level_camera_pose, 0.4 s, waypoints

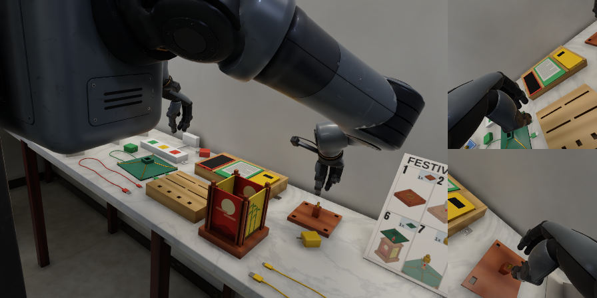R 337 426 845, 0 100 -1, 58 1 82, 34, tips 17 22 123, 26 72 125, 6 72 124, -13 40 67. L -109 308 934, -2 100 3, -57 1 -82, 18, tips 16 -30 123, 25 -64 125, 6 -64 125, -13 -40 66. Base. Camera 537, 4 36 93, 99 -10 0
R584606461500600499558501582034t500500500i500500500m500500500r500500500 L473577483498600503443501418018t500500500i500500500m500500500r500500500 B500500500

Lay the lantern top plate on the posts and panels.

R584606461500600499558500582034 L443575505499600501445500417018t500501500
